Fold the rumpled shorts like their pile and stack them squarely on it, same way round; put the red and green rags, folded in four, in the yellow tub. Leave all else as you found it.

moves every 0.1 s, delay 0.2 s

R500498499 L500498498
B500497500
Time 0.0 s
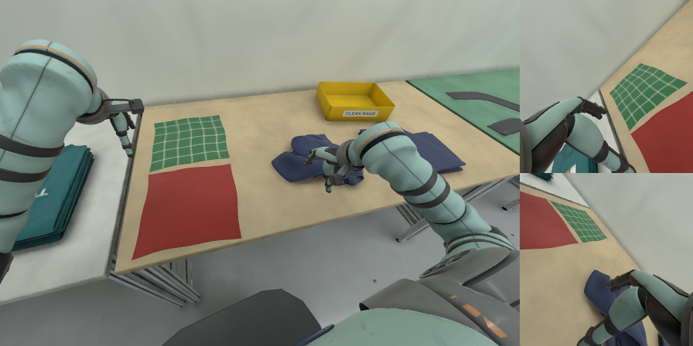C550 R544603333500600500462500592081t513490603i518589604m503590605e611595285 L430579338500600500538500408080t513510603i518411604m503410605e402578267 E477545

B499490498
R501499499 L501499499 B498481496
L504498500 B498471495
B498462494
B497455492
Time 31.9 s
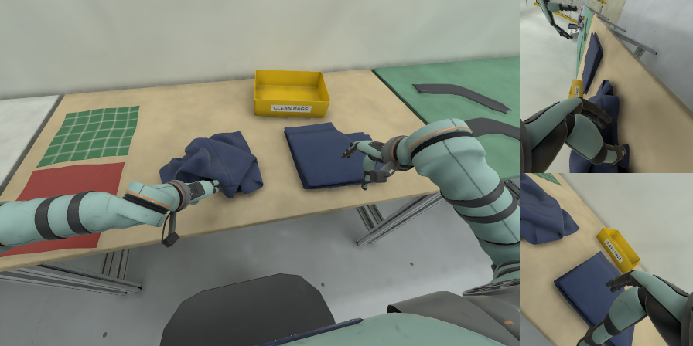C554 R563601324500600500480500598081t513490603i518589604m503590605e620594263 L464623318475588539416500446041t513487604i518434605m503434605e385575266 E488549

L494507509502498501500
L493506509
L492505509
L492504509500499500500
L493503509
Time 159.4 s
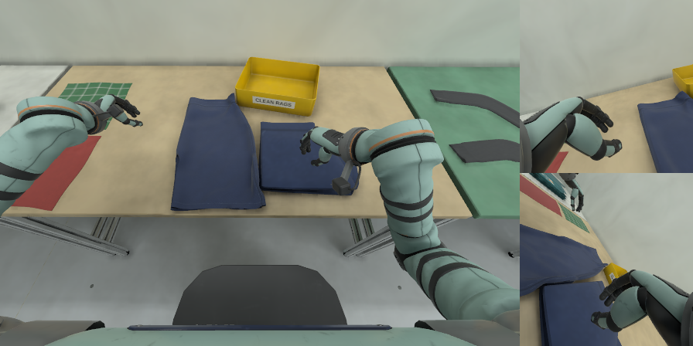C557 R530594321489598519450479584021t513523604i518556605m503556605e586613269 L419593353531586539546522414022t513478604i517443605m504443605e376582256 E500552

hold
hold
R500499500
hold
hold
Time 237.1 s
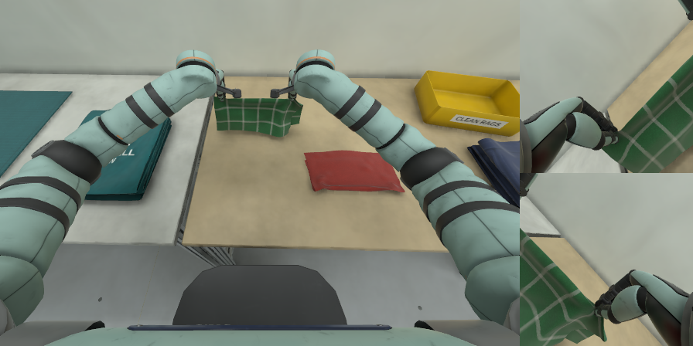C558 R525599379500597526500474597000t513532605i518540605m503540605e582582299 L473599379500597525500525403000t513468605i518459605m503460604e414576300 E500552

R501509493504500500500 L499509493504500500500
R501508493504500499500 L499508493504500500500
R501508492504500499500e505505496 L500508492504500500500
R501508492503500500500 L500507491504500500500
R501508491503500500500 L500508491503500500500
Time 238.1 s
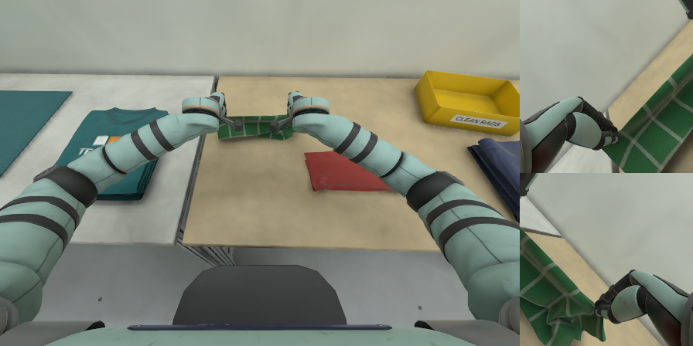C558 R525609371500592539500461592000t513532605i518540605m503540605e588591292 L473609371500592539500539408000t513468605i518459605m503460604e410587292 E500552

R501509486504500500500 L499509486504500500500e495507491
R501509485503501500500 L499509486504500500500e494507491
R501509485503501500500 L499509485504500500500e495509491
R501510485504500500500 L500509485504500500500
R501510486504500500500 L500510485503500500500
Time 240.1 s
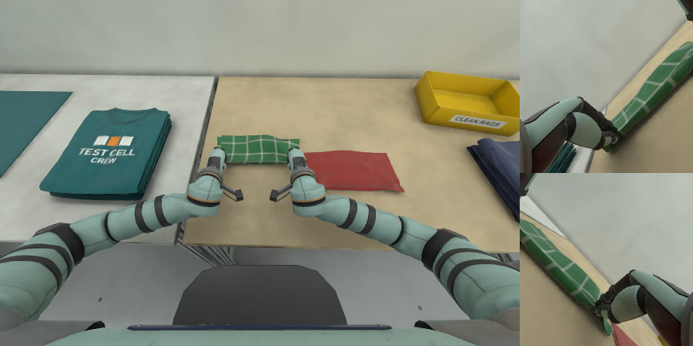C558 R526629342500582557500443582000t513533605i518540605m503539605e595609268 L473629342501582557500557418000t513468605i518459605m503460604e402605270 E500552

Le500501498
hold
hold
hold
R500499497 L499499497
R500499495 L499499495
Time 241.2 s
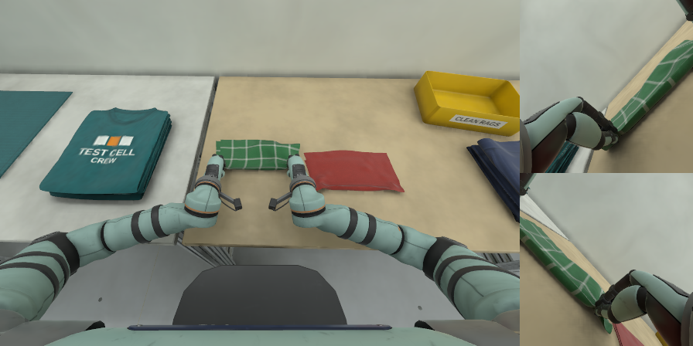C558 R525630336500582557500443582000t513533605i518540605m503539605e595611265 L472630337501583556500556417000t513468605i518459605m503460604e401606266 E500552

R498498489 L497499488e496499495
R498499488499500500500 L496499488499500501500e496500494
R498499487 L496499488
R498498488499500499500 L497499488499500500500
R498498488498500499500 L497499488498500500500
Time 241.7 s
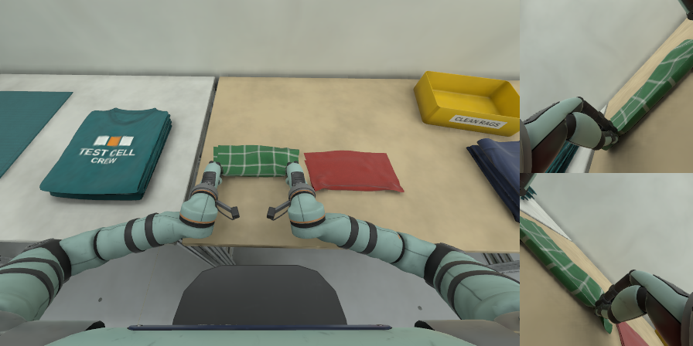C558 R523630330499583555500445583000t513533605i518540605m503539605e594613262 L470630330500583555500555417000t513468605i518459605m503460604e399606263 E500552

R499499489 L497499489
R499499490 L497499490
R499499492 L498499492
R500499495499501500500 L498499494499500500500
R500499497
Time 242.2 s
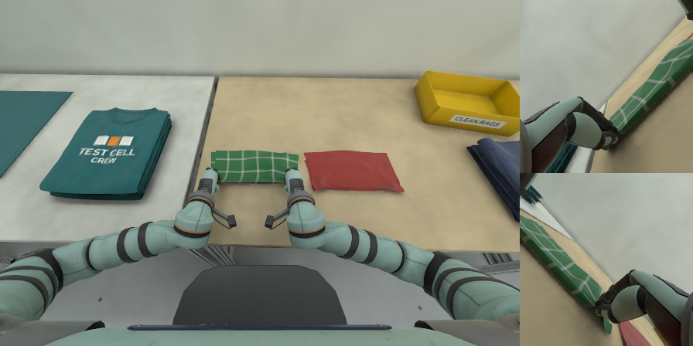C558 R522630325500584554499446584000t513533605i518540605m503539605e593615259 L469630325501584554500554416000t513468605i518459605m503460604e397607259 E500552

R500499499500500500500
hold
hold
R502494500 L500495500
R502490502 L500490502
R501486504e500497508 L500485504501500500500e500496507
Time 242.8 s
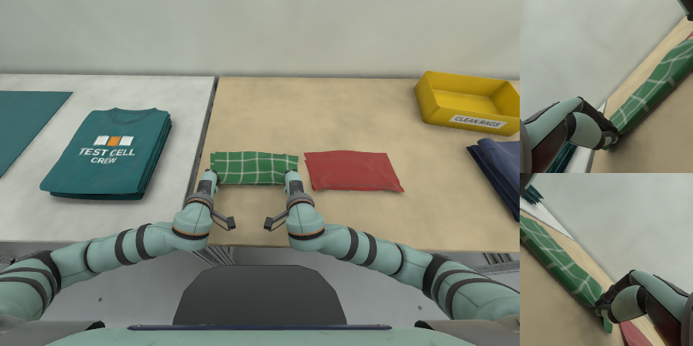C558 R522630324500585553500447585000t513533605i518540605m503539605e593615258 L469630325501585553500553415000t513468605i518459605m503460604e397607259 E500552

R501481506e499496510 L500482505e500496509
R502479507501500500500e498497509 L500479508501500501500e501496510
R502477508e498497510 L500477509e502496511
R502477510e496496511 L500476510501500500500e502496511
R501477511501500499500e496496512 L500477511e503495511
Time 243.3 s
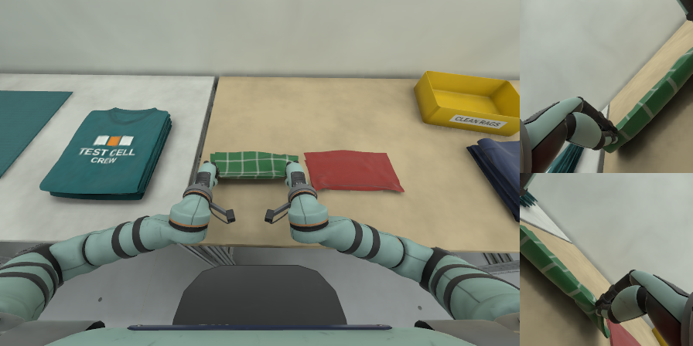C558 R522621327500584554500446584000t513533605i518540605m503539605e592614263 L469621328500584554500554416000t513468605i518459605m503460604e398605264 E500552

R501477512502500500500e495495513 L499478511e503494512
R501478513e496495513 L499478512502500500500e502493513
R501478514e495494514 L500477514e503493514
R501478515502500499500e495493515 L499478516502500501500e503492515
R501479516e496492515 L499479517e503491515
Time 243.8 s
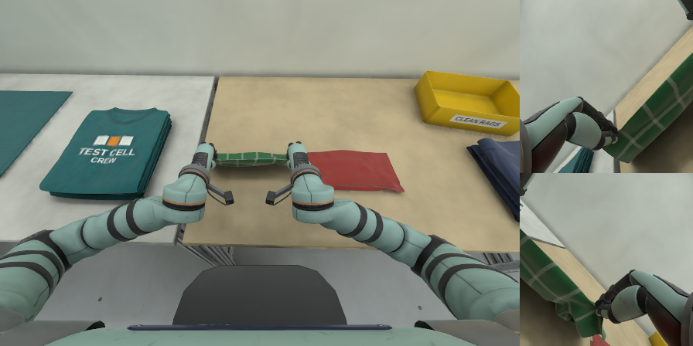C558 R522610334499584555500445584000t513533605i518540605m503539605e589611270 L469610334501584555500555416000t513468605i518459605m503460604e399602270 E500552

R501480517e496491516 L499480517e503490515
R501482518502500500500e497490515 L500482518502500500500e502490514
R501485518e498489514 L500484518e502490513
R501487519e499489514 L499486519e502489513
R501488520501500500500e499488514 L499489519502500500500e501489512
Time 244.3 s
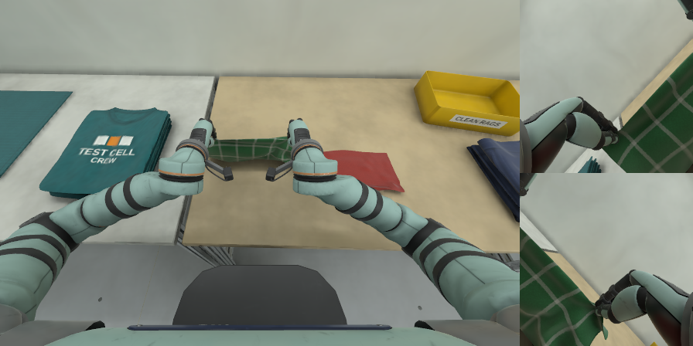C558 R522600344500582557500443582000t513533605i518540605m503539605e587607277 L469600344500582557500557418000t513468605i518459605m503460604e401598277 E500552

R501490520502500500500e500488513 L499490520e502490512
R501490521e500488513 L499490522e503489512
R501491523e500487513 L500491523501500500500e503489512
R502492524502500500500e500487513 L499492523502500500500e503489511
R502493523e499487512 L499493524502500500500e503489511
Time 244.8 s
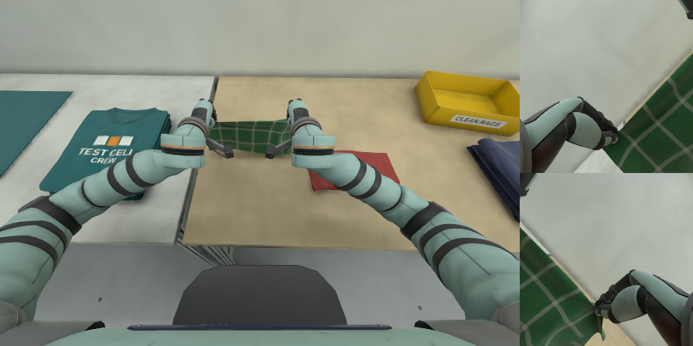C558 R522595355500581558500442581000t513533605i518540605m503539605e586601285 L469595356500581558500558419000t513468605i518459605m503460604e403592284 E500552

R501494523e498488512 L499494524e504490511
R501495524502500500500e498487511 L499495523502500500500e505491510
R501497523e498488510 L500497523e505491510
R502498523e497489510 L500497523
R502498523501500500500e496489510 L499498522501500500500
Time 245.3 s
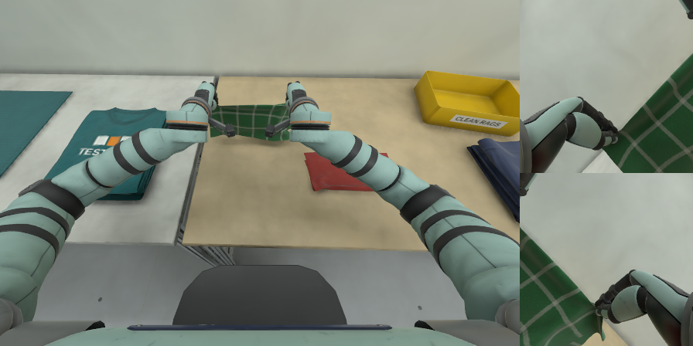C558 R522593369500580560500440580000t513533605i518540605m503539605e585594290 L469594370500580560500560420000t513468605i518459605m503460604e405587289 E500552

R501498521e496490509 L499499520
R501499518501500500500e496491508 L499499518502500500500
R501499513e497493506 L499499514
R501499509501500500500 L499498509
L499497504
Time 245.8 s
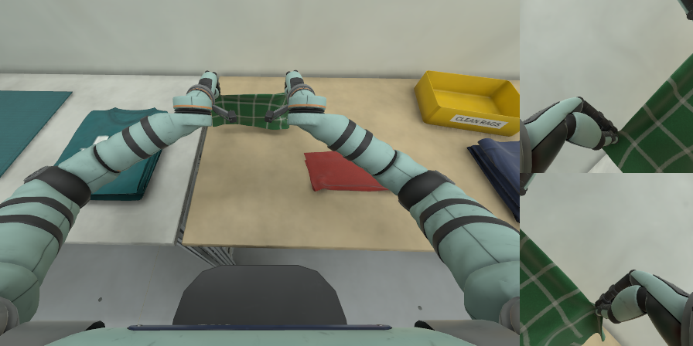C558 R522594381500579561500439579000t513533605i518540605m503539605e583590294 L469594381500579561500561421000t513468605i518459605m503460604e408584293 E500552

hold
hold
hold
hold
R502498500
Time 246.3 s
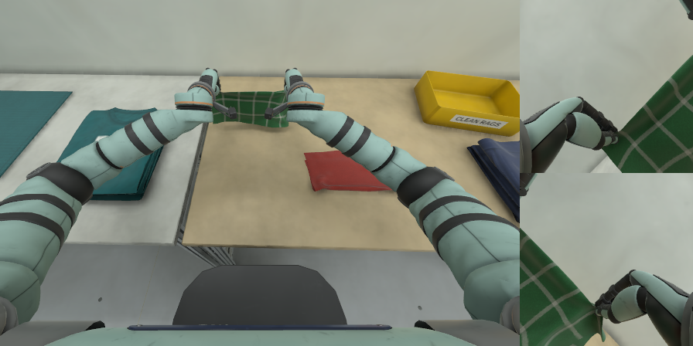C558 R522594382500579561500439579000t513533605i518540605m503539605e583589295 L469594383501579562500562421000t513468605i518459605m503460604e409584294 E500552

hold
hold
hold
hold
hold
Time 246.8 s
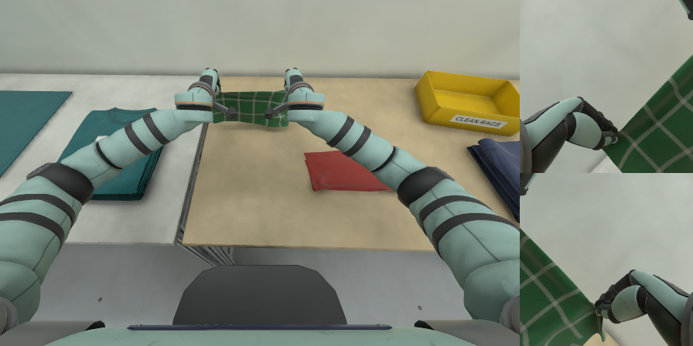C558 R522594383500579561500439579000t513533605i518540605m503539605e583589295 L469594383501579562500562421000t513468605i518459605m503460604e409584294 E500552

hold
hold
hold
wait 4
R501497496499500500500 L499498496499500501500
R501497492497500500500 L499498492497500501500
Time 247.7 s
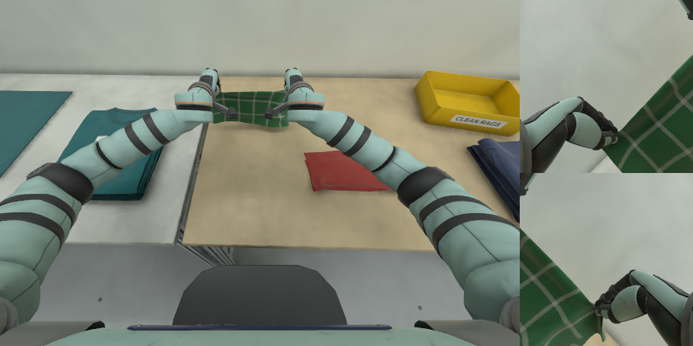C558 R522594383500579561500439579000t513533605i518540605m503539605e583589295 L469594383501579562500562421000t513468605i518459605m503460604e409584294 E500552

R501497487495500500500 L499497487495500500500
R501497483494501500500 L500496483493500500500
R501496480492501499500 L500497480492500500500
R501497478491500499500 L499497479491500500500
R501497478491500500500e500502499 L499497478491500500500
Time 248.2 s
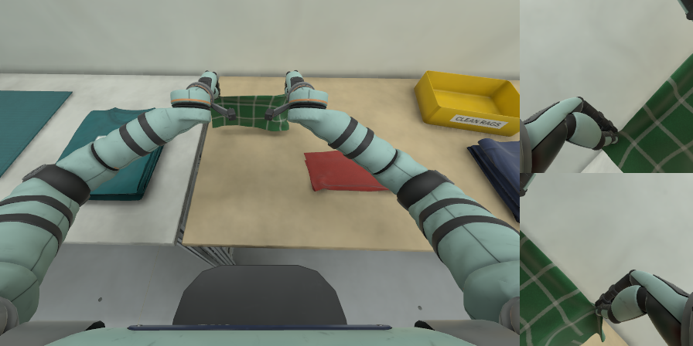C558 R522593375500585553500447585000t513533605i518540605m503539605e583591294 L469594375501585553500553415000t513468605i518459605m503460604e407584292 E500552

R501497478490500500500e499502499 L499497477491500501500
R501497477490500499500e497504498 L499497477490500501500
R501498477490500499500e495505498 L500497478490499500500
R501498477490500500500e494506498 L500497478490499500500e499497501
R501497477491501500500 L499497477491500500500
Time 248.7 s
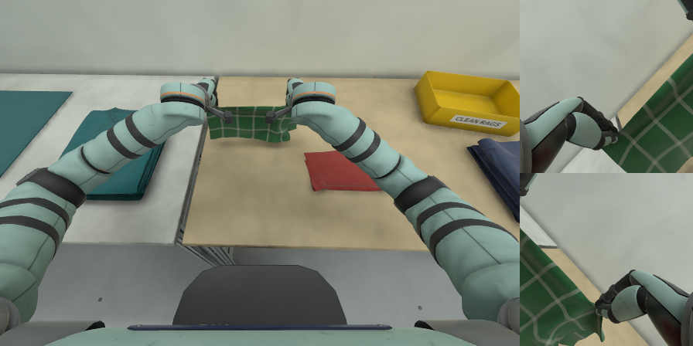C558 R522593363500593538499462593000t513534605i518541605m503539605e582594292 L469594363501593538500538407000t513468605i518459605m503460604e406584292 E500552

R501498477491501499500 L499497477491500500500
R501498477490500499500 L500498477490500501500
R501498477491500500500 L500498477491500501500
R501499477491500500500 L500498477491500500500
R501499477491500499500i496477487e486509496 L500499476491500500500
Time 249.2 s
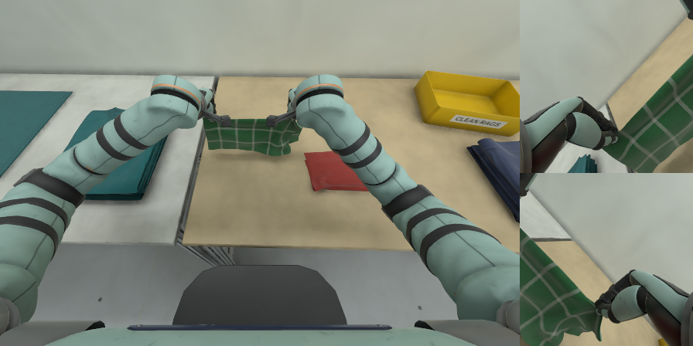C558 R522593350499598521500479598000t513534604i518541605m503539605e577599290 L469594350500598521500521402000t513468605i518459605m503460604e405584291 E500552

R501499476491500499500e483509495 L499499476491500501500
R501500476491501499500e479512493 L499499477491500501500
R500500477491500499500m501488493e487506496 L500499476491500500500
R500499477492499500500e522482512 L500500476491500500500
R501500477492500500500e544463522 L500500477491500501500
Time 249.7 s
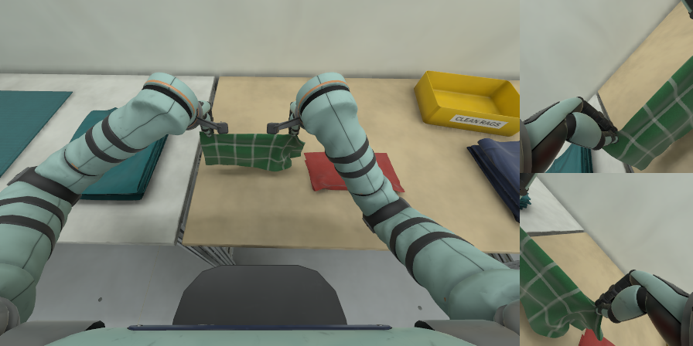C558 R522594337500600505500495600000t513534604i519541605m503539605e569604287 L469594337501600505500505400000t513468605i518459605m503460604e404582292 E500552

R503501478491501499500e539460520 L501500478492500500500
R503500480492500500500e528465515 L501499480492500500500
R501499484493500500500e518475510 L500500484494500500500
R501499489495500500500e511483506 L499499489496500500500
R501498494497500500500e505491502 L499498494
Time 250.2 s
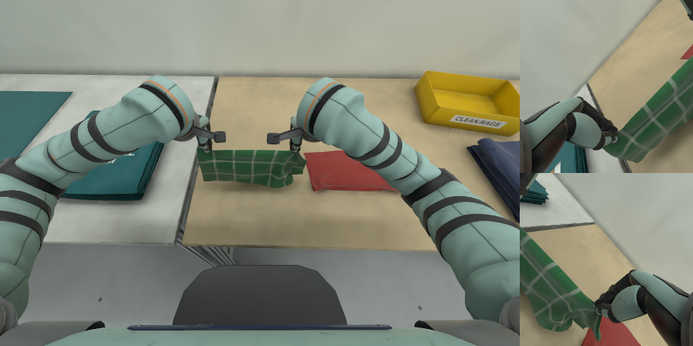C558 R522595326500600492500508600000t513534604i519541605m504539606e586586296 L469595326501600492500492400000t513467605i518459605m503460605e400576292 E500552

hold
hold
hold
hold
hold
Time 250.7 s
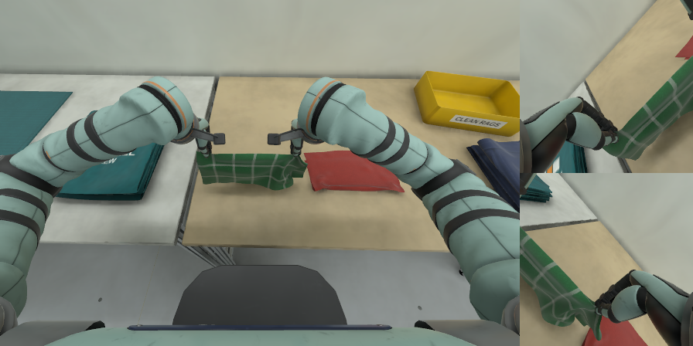C558 R523595325500599490500510599000t513534604i519541605m504539606e588584296 L469595325501599490500490401000t513467605i518459605m503460605e400575293 E500552

hold
hold
hold
hold
hold
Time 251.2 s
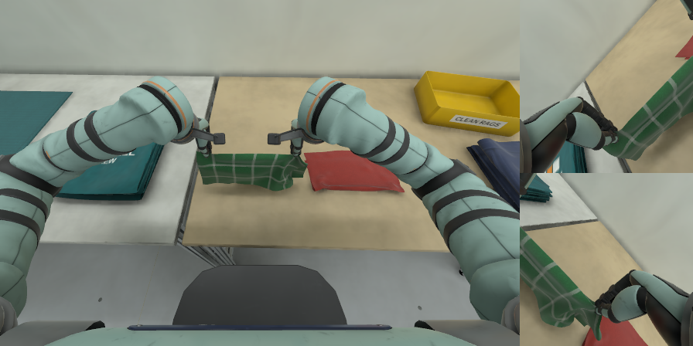C558 R523595325500599490500510599000t513534604i519541605m504539606e588584296 L469595325501599490500490401000t513467605i518459605m503460605e400575293 E500552

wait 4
R501500501 L500500501
R501502503e499503499 L500502504
R501503506e499504498 L500504506499501500500
R501505508499500500500e497508497 L500505508
R502506510e497508496 L500505510
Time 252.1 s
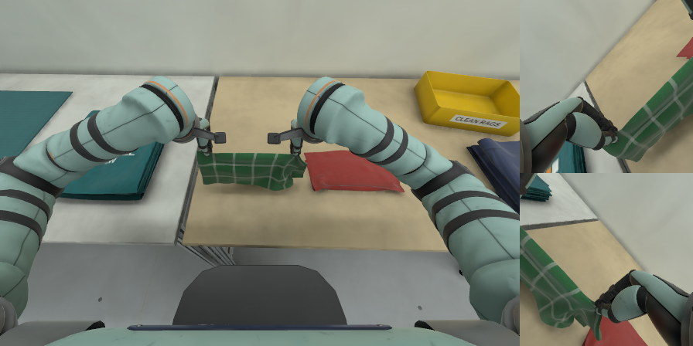C558 R523597327500599490500510599000t513534604i519541605m504539606e588585296 L469597327501599489500489401000t513467605i518459605m503460605e401577292 E500552

R502507511499500500500e499505497 L501507511499500500500
R502507512e500502499 L501507512
R501507512499500500500e500500500 L500507512499500501500
R501507512498500500500 L500507512498500500500
R501507512498500500500 L499507512498500500500
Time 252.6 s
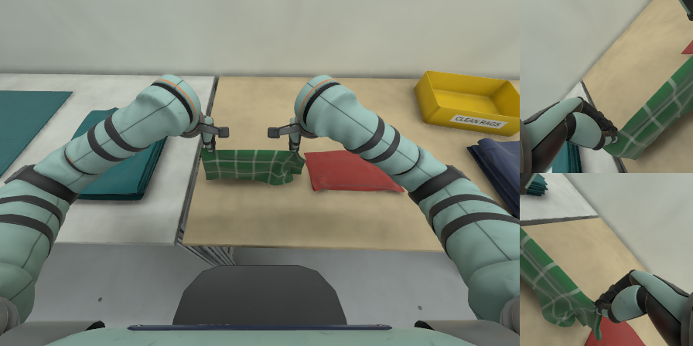C558 R523601333500599487500513599000t513534604i519541605m504539606e587587295 L470601333500599487500487401000t513467605i518459605m503460605e404582292 E500552

R501507512498500500500 L499507512498500500500
R501506513498500500500 L499507513498500500500
R501507513498500500500 L500507513498500500500
R501507512498500500500 L500507512498500500500
R501507511498499500500 L499507511498500500500
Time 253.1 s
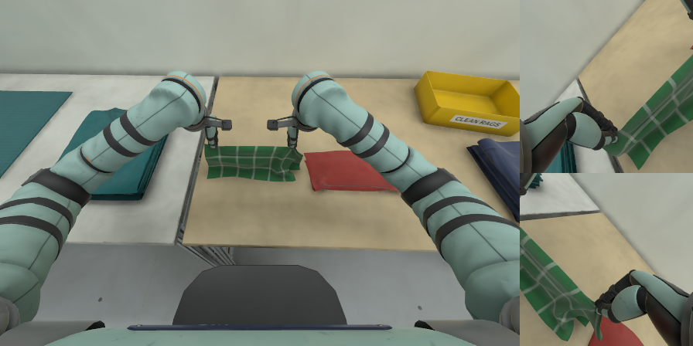C558 R523606340500598482500518598000t513535604i519541605m504539606e584589295 L470606341500598482500482402000t513467605i518459605m503460605e408585292 E500552

R501508511498499500500 L499508511498500500500
R501508511498500499500 L500508512498500500500
R500508511 L499508512
R501508512499500500500 L499508511499500500500
R501508511498500500500 L500508511498500500500
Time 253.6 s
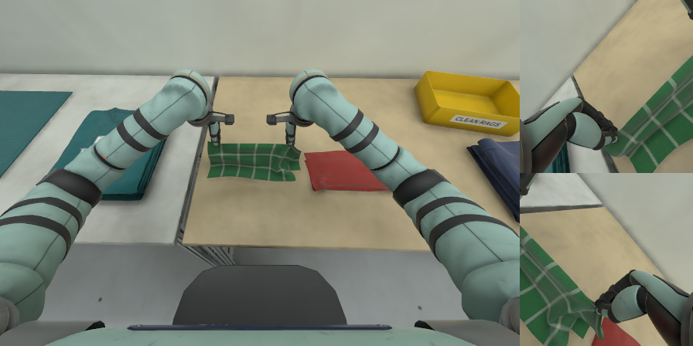C558 R523611347500597478500522597000t513535604i519541605m504539606e581591295 L470612347501597477500477403000t513467605i518459605m503460605e412587293 E500552

R501508511498500500500 L500507512498500500500
R501508512498500500500e491502501 L499508511499500500500
R501508512e488505500 L499508511499500500500
R500508511499500500500e489503501 L499508511498500500500
R501508511498500500500e491499503 L500508511498500500500
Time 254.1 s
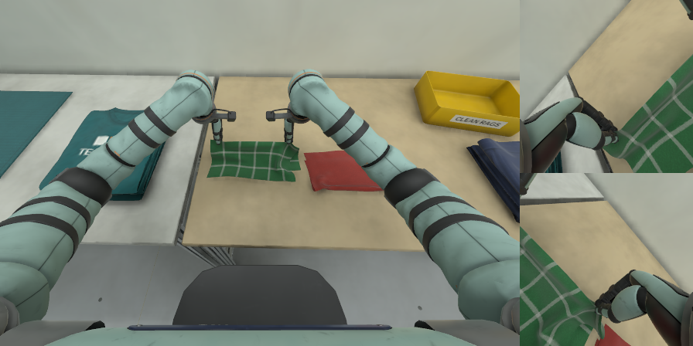C558 R523617354500596473500527596000t513535604i519541605m504539606e576592295 L470617354501596473500473404000t513467605i518459605m503460605e416588294 E500552

R501508511498500500500 L500508512498500500500
R501508511498500500500 L500508512
R501508512498500500500 L499507511499501500500
R501507512 L499507512498501501500
R501506512499500500500 L499507512498500501500
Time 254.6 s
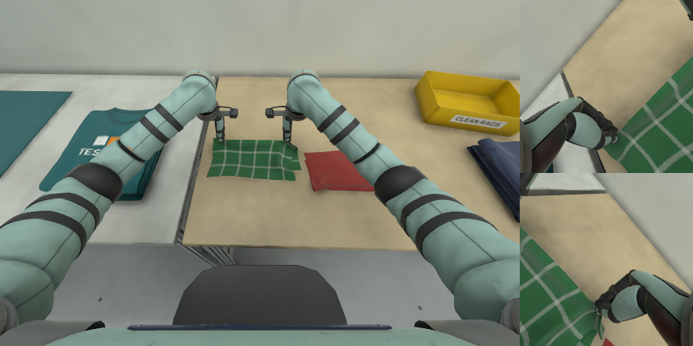C558 R523623360500595469500531595000t513535604i519541605m504539606e572590297 L470623361501595469500469405000t513467605i518459605m503460605e421587297 E500552

R501507512498500500500 L499506512498500500500
R501506512498500500500t504532482 L500506512
R501505512 L500505513499500500500
R501505513499500499500 L499505513499500500500
R501505512498499499500m501488492 L499504512499500500500
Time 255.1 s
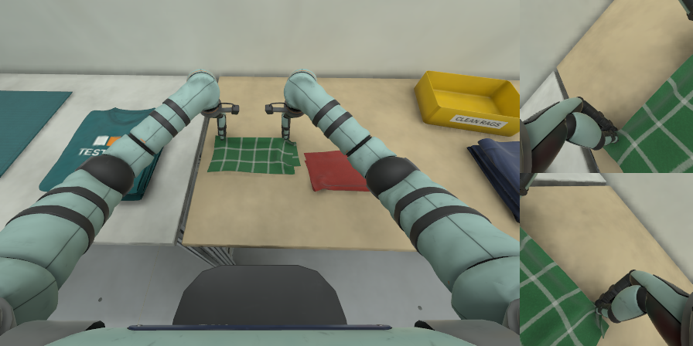C558 R523627367499594465500535594000t513535604i519542605m504539606e566587300 L470627368500594465500465406000t513467605i518458605m503460605e427585300 E500552

R501503511 L499503510499500500500
R501501508500500500500 L499502508
R501500504 L499500505500500500500
R501499502500500500500 L500499502
hold
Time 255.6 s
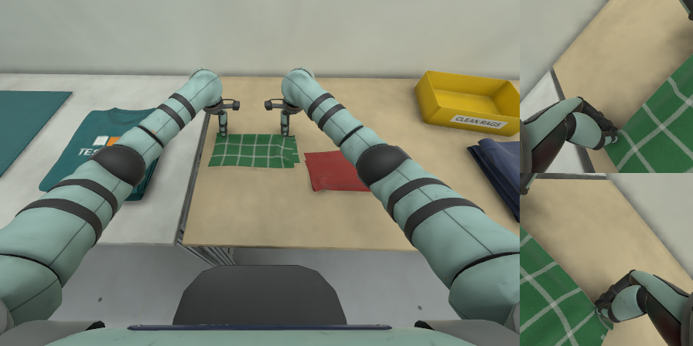C558 R523630373500593463500537593000t513535604i519542605m503539605e561582303 L470630373500593463500463407000t513467605i518458605m503460605e433582302 E500552

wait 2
R501497499t504528485i496479489m501491494 L499497499t504469483i497520489m501508495
Rt502513493i498492495m501501497 L499496500t502484493i498507496m500499498
R501496500t500495499i499509500m500515501 L499495500t500503499i499492500m500489500
R501496500t500488500i499512500m500513500 L499495500t500510500i500489500m500486501
R501496499t500486501i499513499m499514500 Lt500512500i501487499m501487501
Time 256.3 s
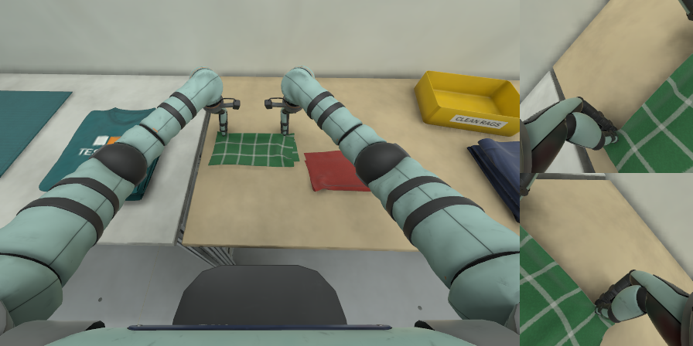C558 R523629374500593463500537593000t513535604i518544606m504541605e560581303 L470630374501593463500463407000t513467604i517456606m503457604e434581303 E500552

Rt499491501i500508500m500507500 L501497499500500500500i500491500m500494501
Rt500497501i500503500m500503500 Lt500503500i500497500
hold
Ri500499500m500499500
hold
